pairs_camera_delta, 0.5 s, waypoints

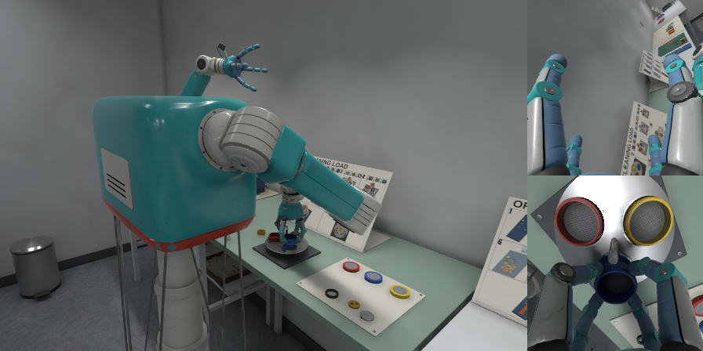R 86 204 1034, -1 96 26, 79 17 -59, 42, tips 0 -27 123, 28 0 123, 0 29 123, -28 0 123. L -29 -383 1120, 89 19 -42, -45 18 -87, 126, tips 0 73 123, 73 0 123, 0 -73 123, -73 0 123. Base. Camera 532, 0 -97 -26

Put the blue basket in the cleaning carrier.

R: position x=-1 y=+21 z=+6 rotation rx=+0.1 ry=-0.1 rz=+0.1 grip=-15 thumb thumb_x=+0 thumb_y=+6 thumb_z=-2 index index_x=-7 index_y=+0 index_z=-3 middle middle_x=+0 middle_y=-8 middle_z=-3 ring ring_x=+7 ring_y=+0 ring_z=-2 | L: position x=+0 y=+0 z=+0 | base forward=+0 left=+0 turn_left=+0.0
